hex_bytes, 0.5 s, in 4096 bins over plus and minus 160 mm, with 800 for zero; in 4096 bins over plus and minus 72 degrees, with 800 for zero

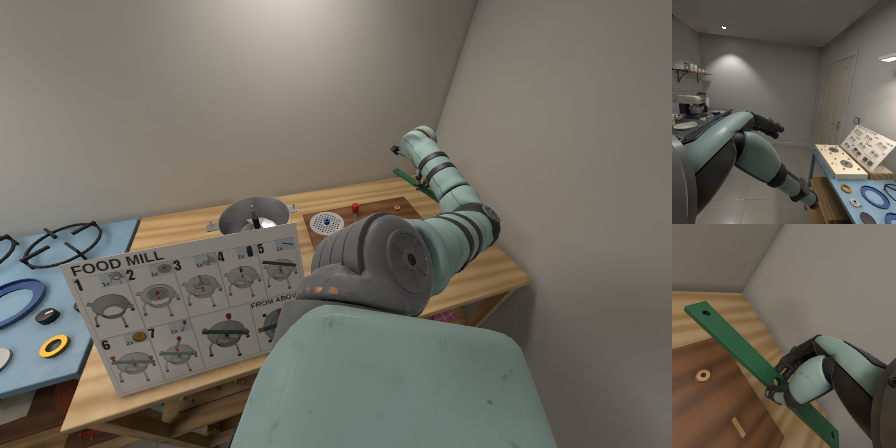R 304 453 674, 1 100 2, 85 -1 53, 19, tips 13 22 104, 18 53 105, 3 54 105. L -419 40 -263, -61 54 58, 78 27 56, 81, tips 13 10 103, 18 -89 104, 3 -89 105. Base. Head -80 43. Camera 626, 2 69 72, 100 -3 0

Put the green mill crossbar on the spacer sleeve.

99A3115EB8128095DAF1C8008008008008008008008008007FF7FC803800800800000800800800800800800800800800800800800800800
